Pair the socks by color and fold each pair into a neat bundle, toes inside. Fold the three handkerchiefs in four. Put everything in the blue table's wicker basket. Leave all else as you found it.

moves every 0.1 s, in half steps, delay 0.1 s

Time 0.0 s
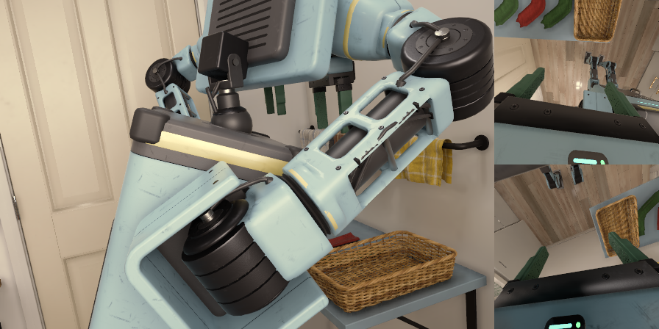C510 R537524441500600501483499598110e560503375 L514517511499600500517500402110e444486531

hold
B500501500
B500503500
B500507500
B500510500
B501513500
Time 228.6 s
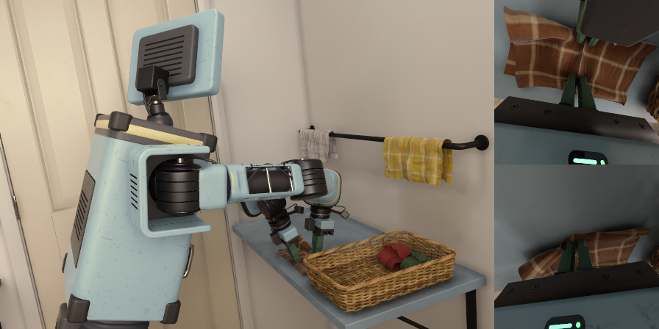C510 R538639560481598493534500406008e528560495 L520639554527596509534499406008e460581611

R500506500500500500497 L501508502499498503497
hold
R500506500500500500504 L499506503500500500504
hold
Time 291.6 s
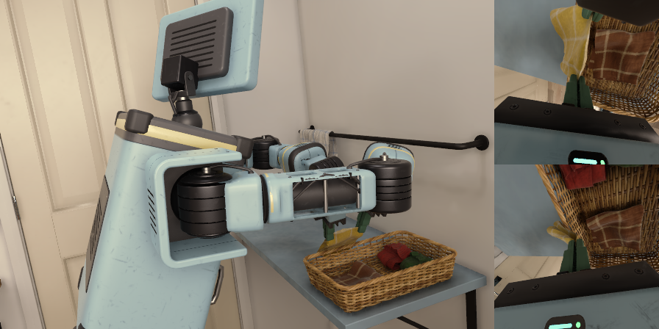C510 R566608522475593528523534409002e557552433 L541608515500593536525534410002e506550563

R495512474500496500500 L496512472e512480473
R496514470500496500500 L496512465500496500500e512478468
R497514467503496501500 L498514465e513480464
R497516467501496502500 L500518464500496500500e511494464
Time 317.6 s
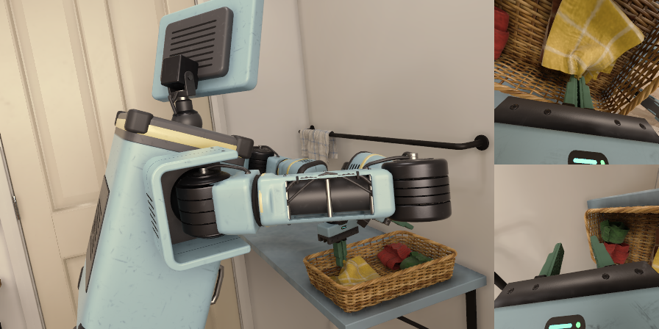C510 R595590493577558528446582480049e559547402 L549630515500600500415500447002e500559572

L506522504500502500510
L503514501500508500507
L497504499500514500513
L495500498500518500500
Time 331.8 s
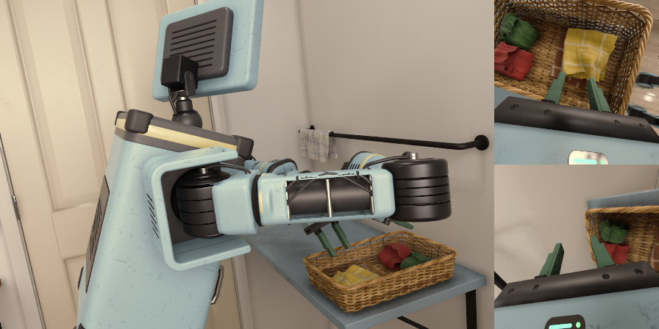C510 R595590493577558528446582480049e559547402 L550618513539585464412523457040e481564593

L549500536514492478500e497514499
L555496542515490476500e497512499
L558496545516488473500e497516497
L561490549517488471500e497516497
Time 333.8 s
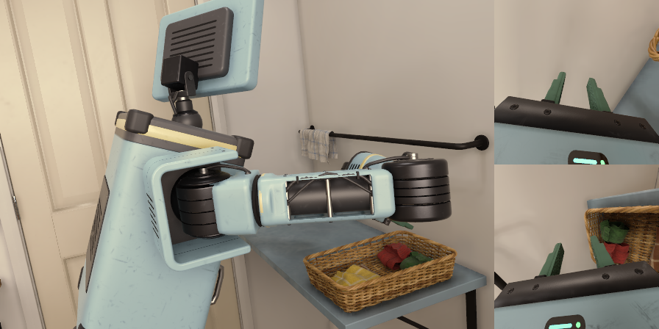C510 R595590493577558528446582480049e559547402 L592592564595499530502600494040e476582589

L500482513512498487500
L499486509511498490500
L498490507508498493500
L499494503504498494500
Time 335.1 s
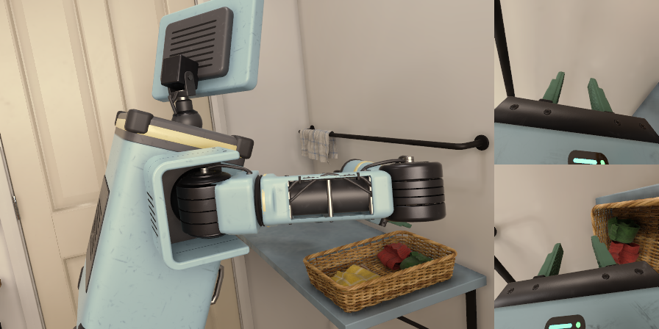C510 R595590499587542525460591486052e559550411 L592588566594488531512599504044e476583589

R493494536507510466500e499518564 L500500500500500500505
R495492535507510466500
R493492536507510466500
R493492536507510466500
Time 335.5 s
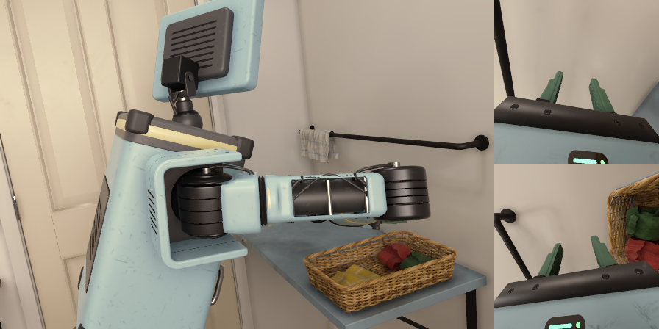C510 R593588506597517520484598493052e558555425 L592588566594488531512599504049e476583589

R493494534507510466503 L500500500500502500504
R493494534508510468500
R491494535508510468500
R492494530507508470500e477518561
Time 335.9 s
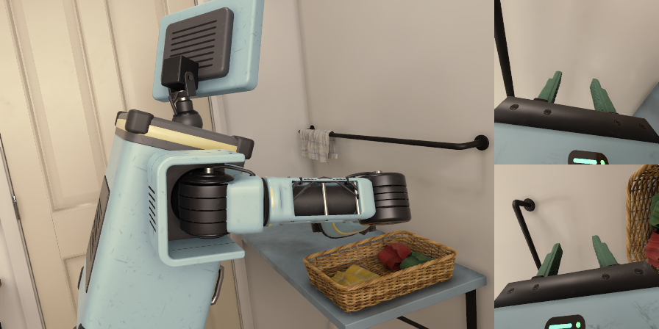C510 R591587514599491512509600499055e554561439 L592588566594488531512599503053e475583589

R493494528505508473500 L500500500500500500503
R493494522503506478500
R493500515504504486500
R498498507502502493500
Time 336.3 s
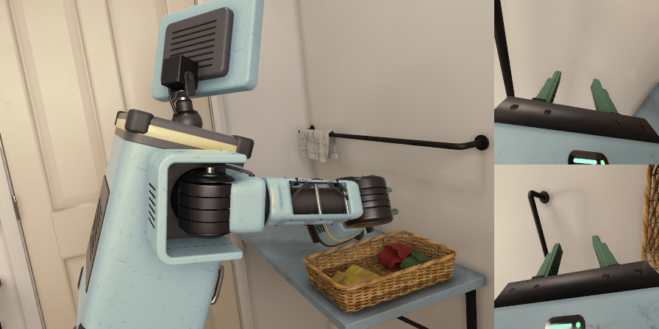C510 R590586519597475507525597502055e550564448 L592588566594488531512599503056e475583589

hold
hold
R500500500500500500500 Le497510497
Le490526489
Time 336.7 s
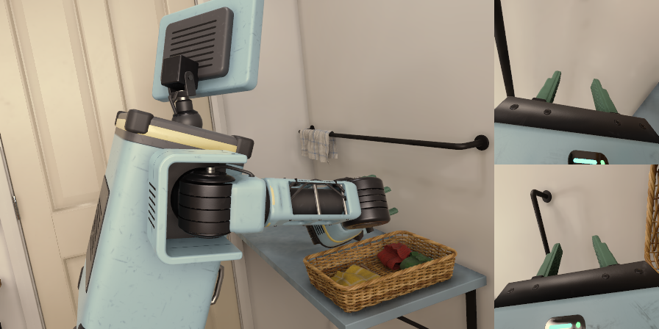C510 R590586519596474507526596502055e550565448 L592588566594488531512599504056e475584589

L499502498e485540482
Le484546478
Le485548476
Le486544473
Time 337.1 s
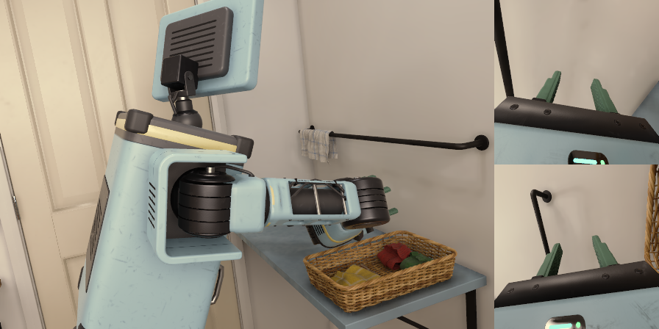C510 R590586519596474507526596502055e550565448 L592588566594488531512599503056e472593584

L500500500e487544469
L500502500501500502500e488544464
Le489542462
Le490538459
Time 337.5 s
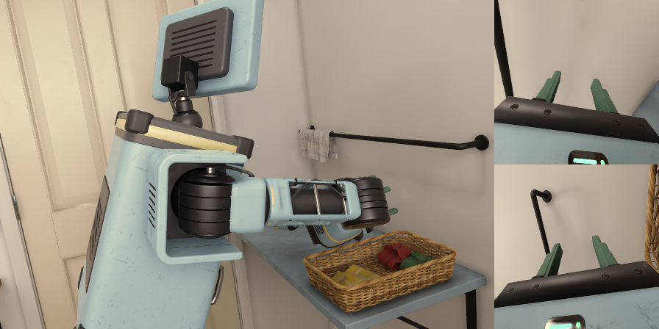C510 R590585519596474507526596502055e550565448 L592588566595488530511599504056e469602577

Le491538456
Le493530462
hold
hold
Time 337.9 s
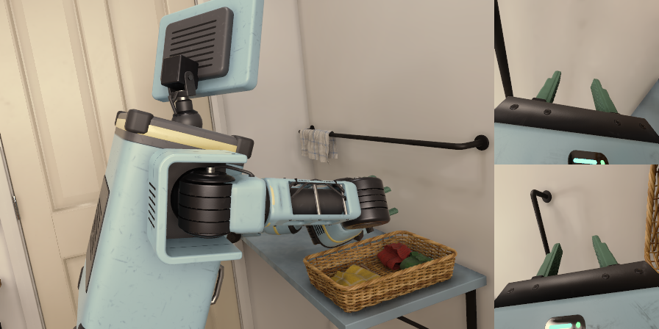C510 R590585519596474507526596502055e550565448 L592588566595488530511599504056e467608570

hold
hold
L500500500 B501503503
B504508510
B507514518
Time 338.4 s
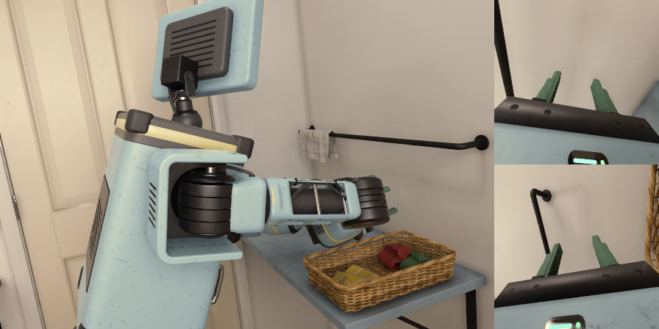C510 R589585522596474508526596502055e550565451 L591588569594488532511599504056e466608572

B509519525
B512524531
B514528536
B515532540
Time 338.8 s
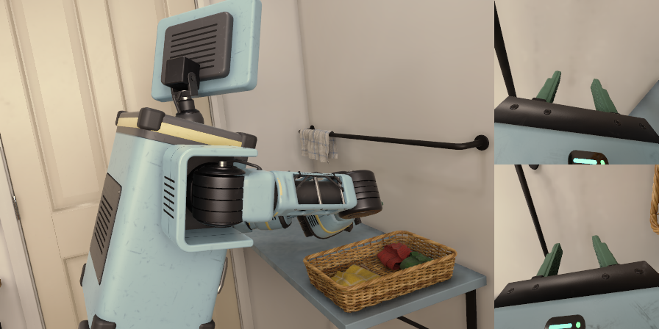C510 R584585547595474516526596505055e552565473 L582588594591488540511599505056e457608585

B515535544
B516536546
B516536546
B516535545
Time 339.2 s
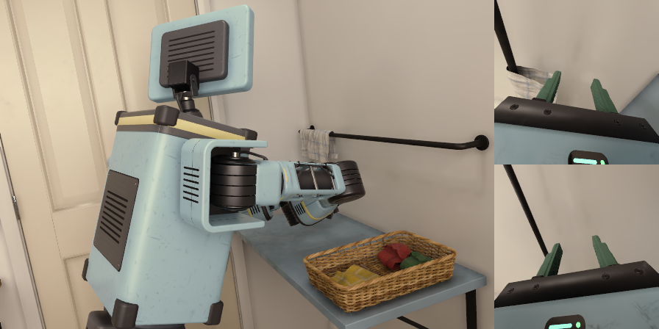C510 R572586583592474529525596508055e550565505 L563588629584488552510599506056e441608603

B515533543
B514531539
B513527535
B511523530
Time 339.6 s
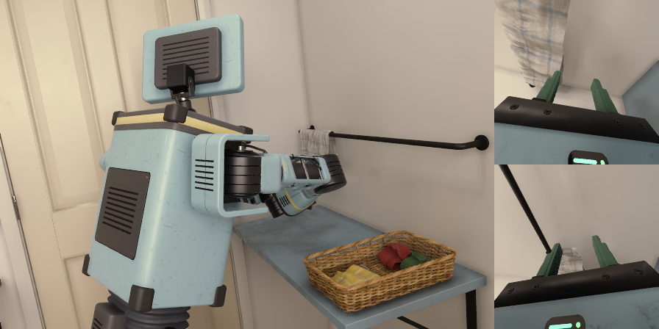C510 R557586614588474540524596511055e545565533 L543588658578488562509599507056e425608617

L501500497500498500500 B509518523
B506512515
B503506508
hold
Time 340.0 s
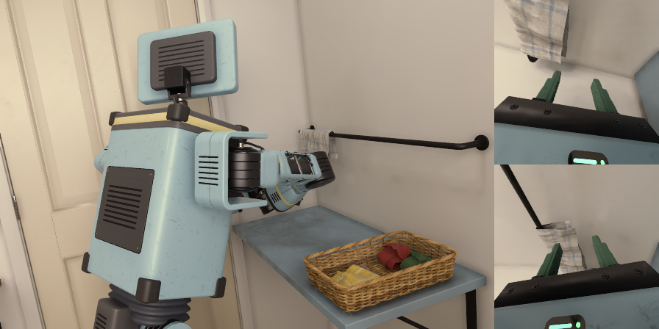C510 R550586626585474545523597512055e542565545 L533588670574488567509599508056e417608623

hold
hold
hold
hold
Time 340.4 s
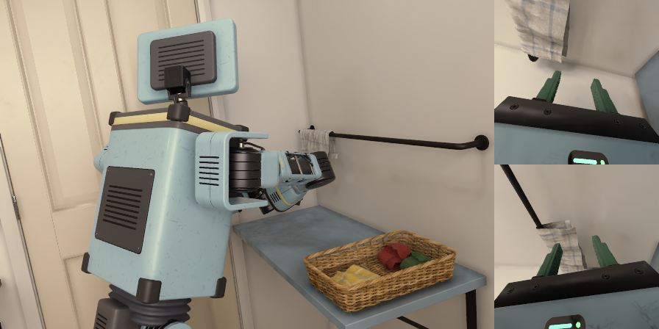C510 R550586626585474545523596512055e542565545 L533588669574488567509599508056e418608622

R503498503501500497500 L503494503503500497500
R508494506502500495500 L508488506506500494500
R513492508504500492500 L514484510509500490500
R516490509505500490500 L517480511511500488500
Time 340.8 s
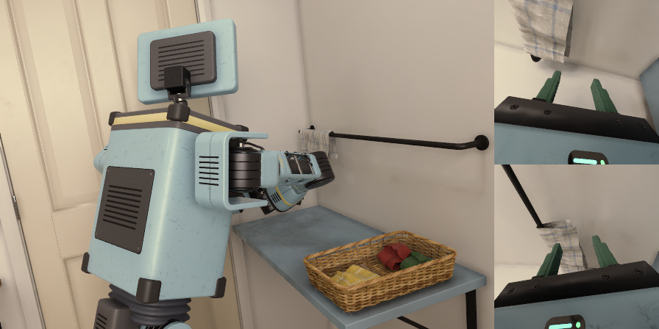C510 R551584627584470544527595514055e541565545 L535586671573482566513598512056e420609621

R518488511507500489500 L517480511512500485500
R517488511505500490500 L517480511512502485500
R517490511505500490500 L517480511512502487500
R517490511505500490500 L515478514512500487500
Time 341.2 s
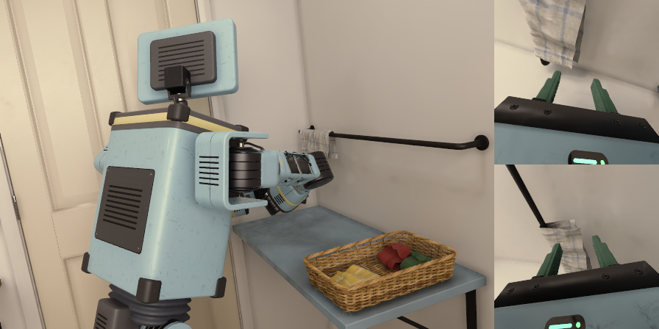C510 R555582629582461543534592518055e540565546 L538581674571468563524595521056e426608619

R517490511505500490500 L517478511512500487500
R517490511505498490500 L517478511512500487500
R514490510506498492500 L515480512512500487500
R513492508506500492500 L514482510511500488500
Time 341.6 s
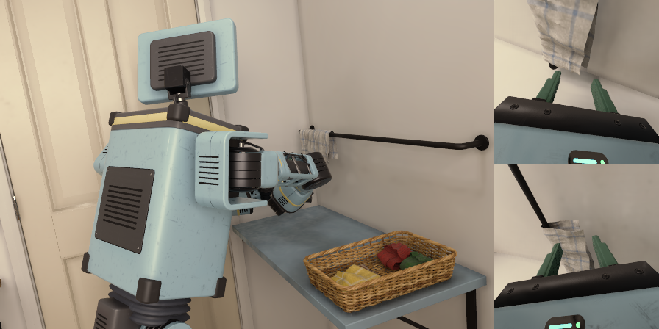C510 R559580632578454542541589522055e539566547 L542577676567456560533590530056e431602622

R511494507504500492500 L510486505507502491500
R508496506502500495500 L506490504504502494500
R503496503 L503496503503500497500
hold
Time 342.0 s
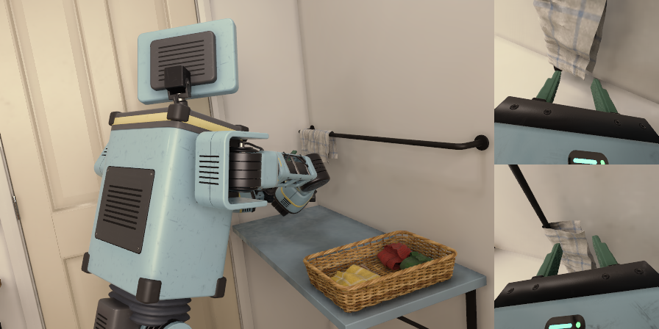C510 R561579633576450540545586523055e538566548 L544575678565450558537587533056e434599624

hold
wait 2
R507496502 L505496502
R515492506 L511492507
R521488512 L517488513
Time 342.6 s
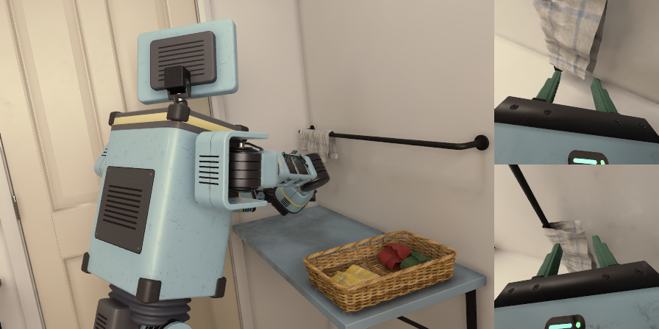C510 R561578633576450540545586523055e538566548 L544574678564450557538586534056e436598624

R524488515 L520486516498500501500
R524486515 L521484518
R525486512 L521484518
R524486513e498486505 L519486517
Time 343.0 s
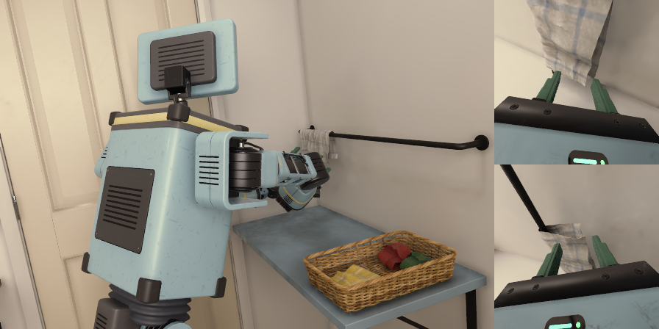C510 R567575636576450540545586523055e538565548 L549571681565450558537587533056e441593625

R520486510 L516488516
R514488510 L513490512
R513492506 L510492509
L506496504
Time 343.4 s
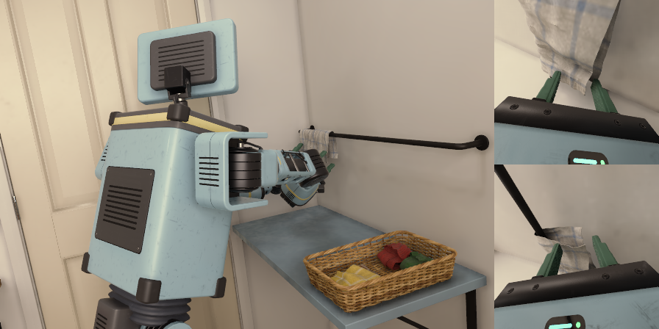C510 R571572638576450540545586523055e537563549 L552568685565450558537587533056e445588625

hold
hold
hold
hold
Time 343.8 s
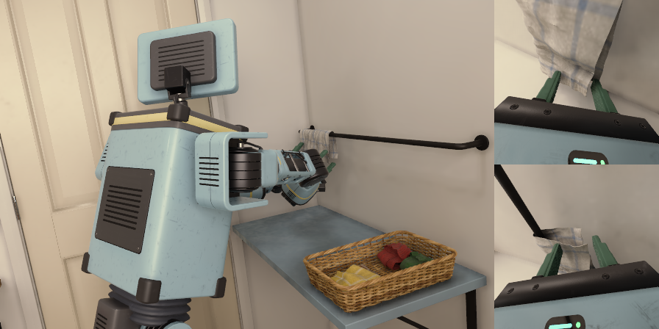C510 R571572639576450540544586523055e537563549 L553568685565450558537587533056e446588625

hold
R500500500501500502491 L498500501500500500490
R497500499501500502482 L498500501500500500490
L497500499500500500486
R497500499500500500490 L497500499500500500490
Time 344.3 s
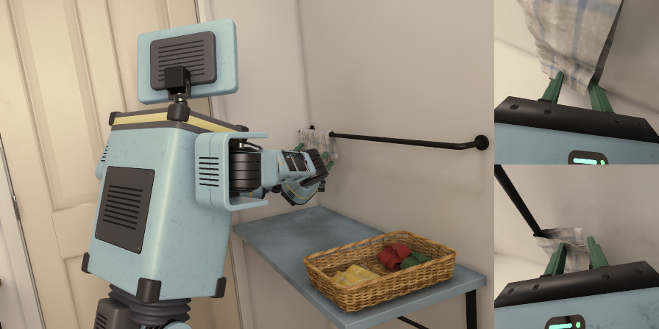C510 R571572638577450540544587524037e537563549 L552568685565450558537587533040e445588625

R497500499 L496500499500500500490
R496500499499500498490 L496500499500500500490
R496500499 L497500499500500500490
R496500499500500500491 L497500499500500500490
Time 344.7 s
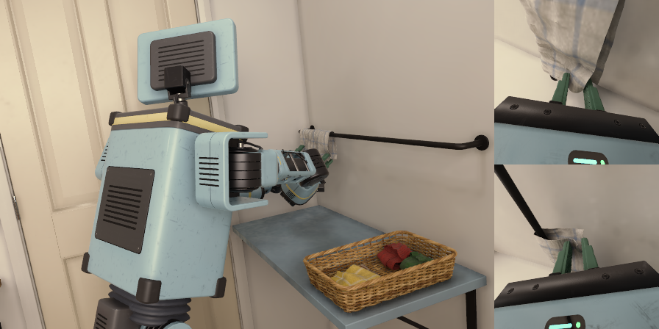C510 R570572638576450540544586523018e537563549 L552568685565450558537587533020e444589625

R497500499 L497500499500500500490
R497500499500500500495 L497500499500500500492
R497500499500500500491 L497500499500500500495
R497500499
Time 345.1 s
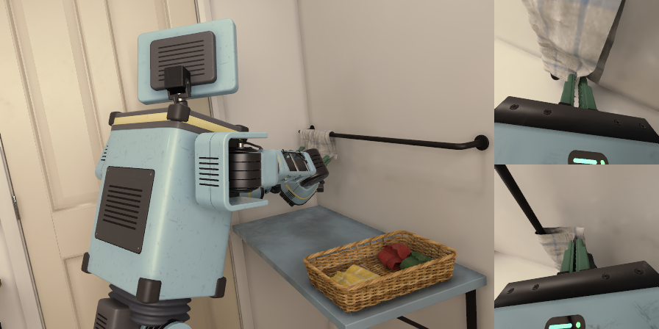C510 R569572638577450540544587523002e538563549 L551568684565450558537587533007e443590625

hold
hold
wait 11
R494496496 L492496496
R491488493 L484494491
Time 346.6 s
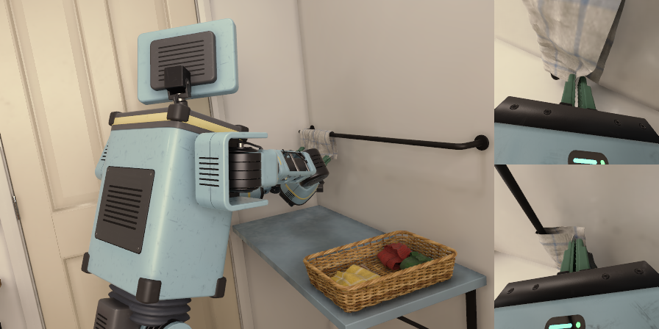C510 R569572638577450540544587523002e538563549 L550568684565450558537587533007e443591625

R488482489 L476492487
R485478488 L473488484
R483476487 L473486482502500499500
R483476487 L473486482
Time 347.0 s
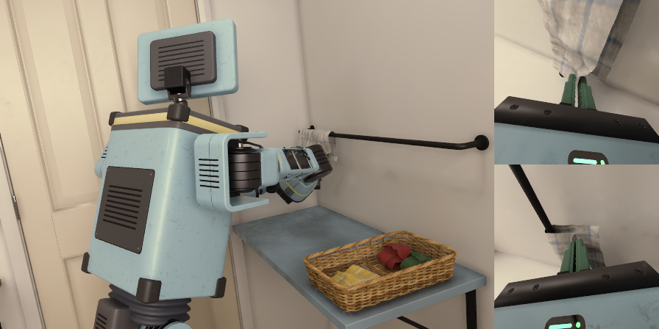C510 R566567635577450540544587523002e541559547 L545565680565450558537587533007e436596626

R485478488 L473486484
R488480489 L476488485
R489486491 L482492489
R492490494 L489494491
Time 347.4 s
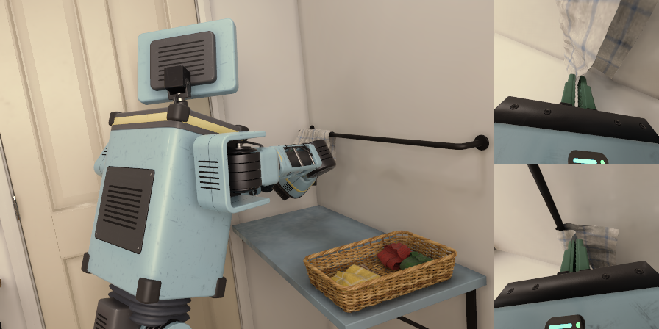C510 R563563633577450540544587523002e543556546 L540563677565450558537587533007e431600625

R497494497 L494496496
L497498499
hold
hold
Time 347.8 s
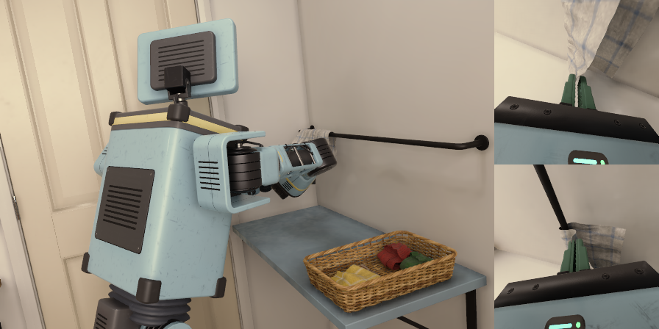C510 R562562632577450540544587524002e544555546 L539562677565450557537587533007e430601625

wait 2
B499499499
B495498490
B488497475
B480495458
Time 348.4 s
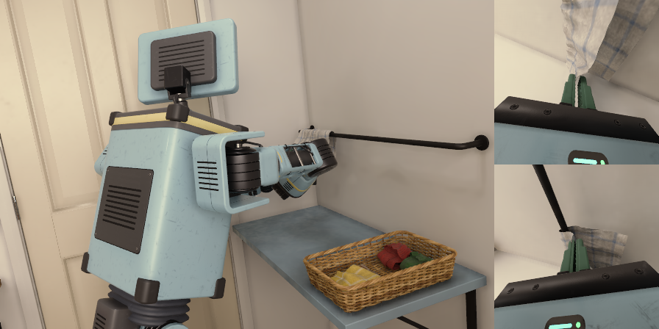C510 R565563626578450538545587522002e543555540 L543563672567450555538587532007e432601623

R498498494500500500500 B473493445
B469491438
B468491436
B470492439
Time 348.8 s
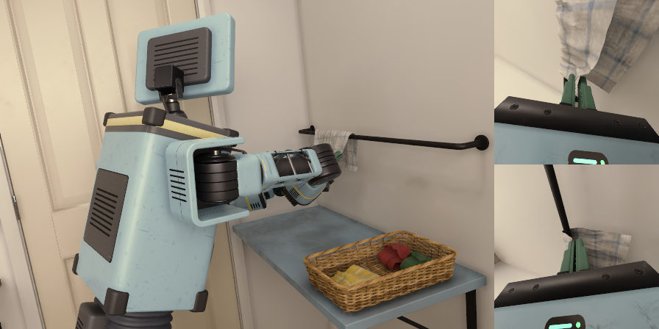C510 R575563589584450523548587513002e539555508 L562562637575450542544586525007e444601610

B474494447
R499500504 B481495461
B489497478
hold
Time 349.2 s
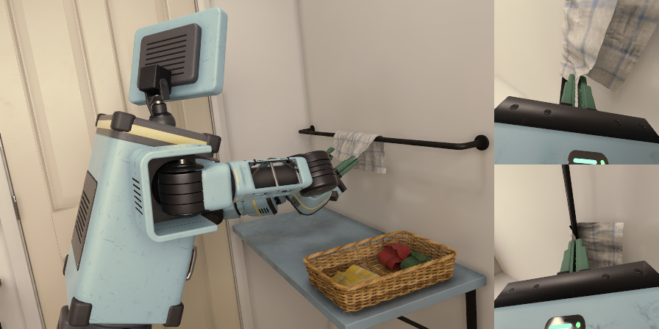C510 R578562562586450513549587508002e532555487 L571562612580450533547586519007e451601600

hold
hold
hold
hold
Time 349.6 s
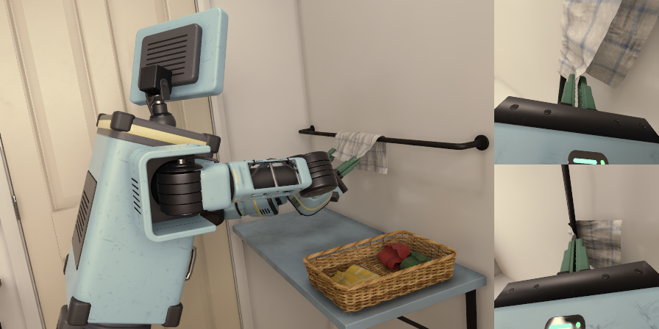C510 R578563564586450512549587507002e532555488 L571562613580450533546587519007e451601600

hold
hold
hold
hold
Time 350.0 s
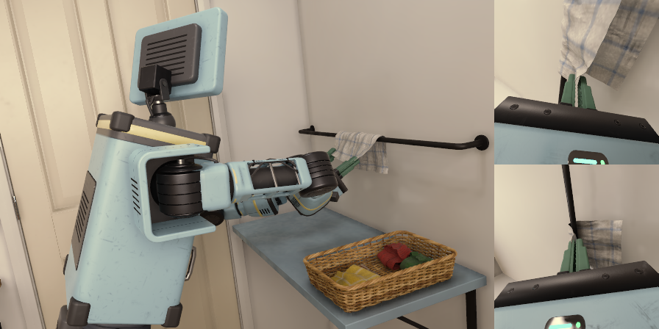C510 R578563563586450513549587507002e532555488 L571562613580450533546586519007e451601600

hold
Le499488515
Le500474532
L499498503e501466540
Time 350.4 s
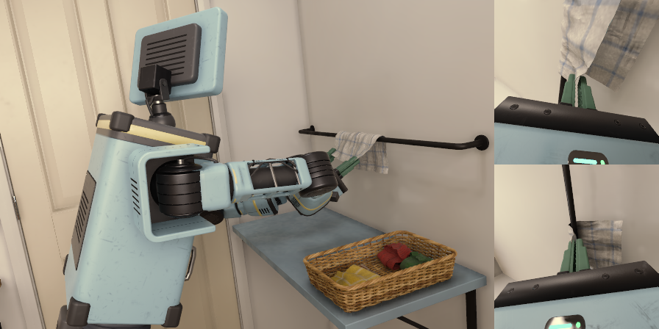C510 R578562563586450512549587507002e532555488 L571562613580450533547586519007e451598603

L500500500e502464537
Le505462534
L500498500e507460532
Le506460530
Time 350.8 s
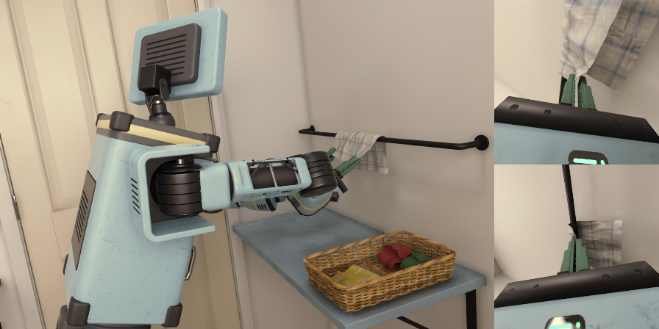C510 R578563563586450512549587507002e532555488 L571562613580450533546587519007e452590611

Le507458527
Le510458524
L500498500e512456521
Le512456517
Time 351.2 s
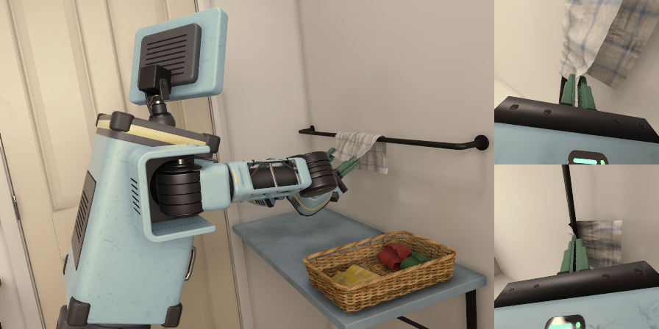C510 R578563563586450513549587507002e532555488 L571562613580450533546587519007e454581616

Le513454514
Le515454512
L502498499e516454509
Le517454505
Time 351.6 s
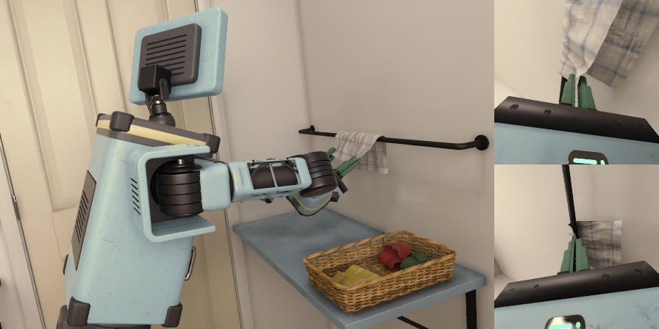C510 R578563563586450513549587507002e532555488 L571562613580450533546587519007e457571619

L499498498499502498500e516454503
Le517454500
L500502500500500500500e518456496
Le515464495
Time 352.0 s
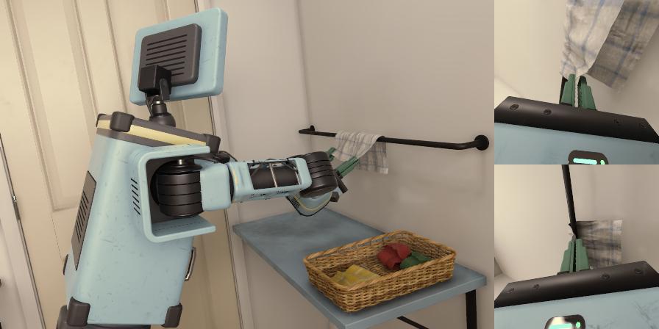C510 R578563563586450512549587507002e532555488 L571563613580450533547586519007e460561619

L501498502
hold
hold
hold
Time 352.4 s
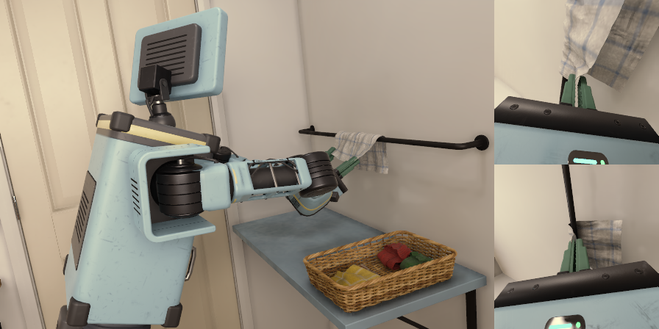C510 R578563563586450513549587507002e532555488 L571562613580450533547586519007e461559619

hold
R497494497498498507500 L489496493498498507500
R493488492496494514500 L476490487496494514500
R487482486495490521500 L464484481496492520500
R483482482494488525500 L456482477494490525500e472464529
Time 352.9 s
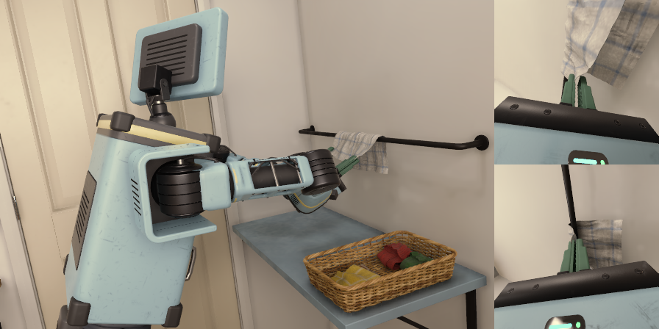C510 R577561562589457516543590507002e535551482 L568561611583456536539590519007e457555623

R481482483492488526500 L454482478492488526500e475460526
R477482483492488526500 L454486478492488526500e479464520
R473486484493488528500 L454490478493490528500e482468515
R473486482495488527500 L454486478492490526500e485468512
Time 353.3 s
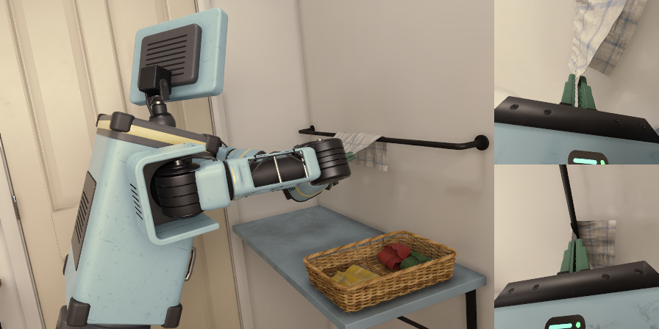C510 R573557558593477527523597505002e539543472 L557558606586476544519597516007e452547628

R470494481493490528500 L454494478490490527500e488472508
R468500481491492529500 L455500480491492529500e486474509
R464496481493496530500 L455496480491496529500e484470510
R459500478492498530500 L455502480491498529500e484472510
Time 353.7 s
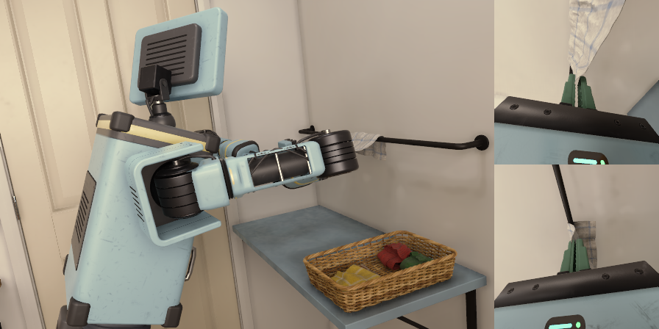C510 R566556554594498534501600501002e541539465 L547556601586498550497599510007e449541630

R456500477491498529500 L457500479489498529500
R456500477491498529500e501484485 L457500479489498529500
R454504476492498530500e500488489 L456504477489500529500
R450502477492498530500e501490491 L456502477489500529500
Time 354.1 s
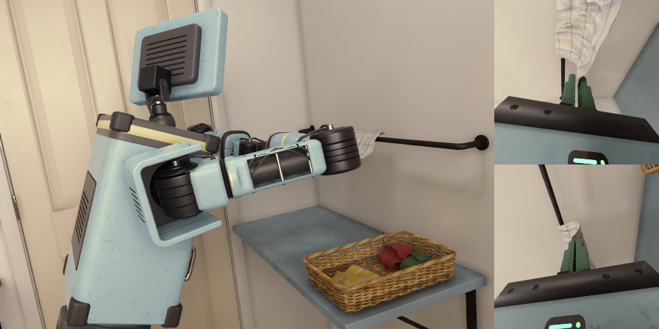C510 R556556549591522535479598494002e541536461 L537557596584521550475597503007e446535631

R449506475490498531500e500494494 L455506480490498531500
R449504475491498529500e499490496 L453502480491498529500
R449508475491500529500e497480499 L450508479489500529500
R450510477490500531500e496470499 L448512478489500529500
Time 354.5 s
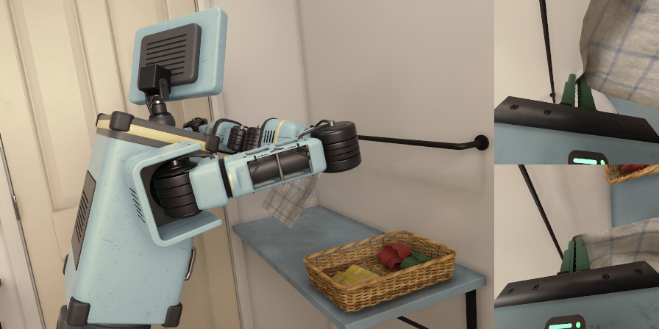C510 R544557544583544535458590487002e541534460 L526558591577542548454589496007e445530631

R448512478490500531500e493460498 L448514478489500529500
R447522476489500529500e492458496 L447520476489500529500
R447524474489500529500e488450496 L447524476487500530500
R447528474488502532500e489458498 L445530477487500530500
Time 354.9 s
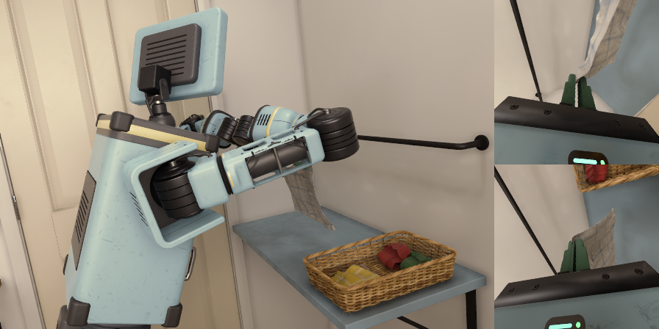C510 R533560539571563531439577481002e539524460 L514561586565562543436576489007e444528631

R445530475490502531500e497484497 L446530479489500529500
R443534477490500531500e501504502 L446534479489500529500
R445536477489500529500 L445536477489500529500e497488499
R448538478489500529500 L448538478489498529500e496478499
